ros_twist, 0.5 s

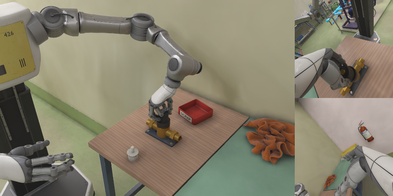R 678 -85 1129, -2 98 -18, 99 4 11, 104, tips 9 -10 133, 25 112 135, 7 113 135, -11 113 131. L 563 420 918, 5 21 -98, 32 92 21, 37, tips 14 -23 134, 26 -76 135, 7 -76 135, -11 -46 60. Base. Camera 1276 -284 1665, -63 55 -55, 67 74 -3

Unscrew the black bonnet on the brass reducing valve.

right_twist: {linear: {x: 0.000, y: 0.001, z: 0.000}, angular: {x: 0.00, y: 0.00, z: 0.00}}
right_gripper: {position: 0.104}
right_thumb: {thumb_x: 0.000, thumb_y: 0.000, thumb_z: 0.000}
right_index: {index_x: 0.000, index_y: 0.000, index_z: 0.000}
right_middle: {middle_x: 0.000, middle_y: 0.000, middle_z: 0.000}
right_ring: {ring_x: 0.000, ring_y: 0.000, ring_z: 0.000}
left_twist: {linear: {x: 0.003, y: 0.000, z: 0.001}, angular: {x: -0.01, y: -0.02, z: 1.33}}
left_gripper: {position: 0.022}
left_thumb: {thumb_x: -0.002, thumb_y: 0.020, thumb_z: 0.008}
left_index: {index_x: 0.000, index_y: -0.012, index_z: 0.004}
left_middle: {middle_x: 0.001, middle_y: -0.008, middle_z: 0.004}
left_ring: {ring_x: 0.000, ring_y: 0.000, ring_z: 0.000}
cmd_vel: {linear: {x: 0.000, y: 0.000}, angular: {z: 0.000}}
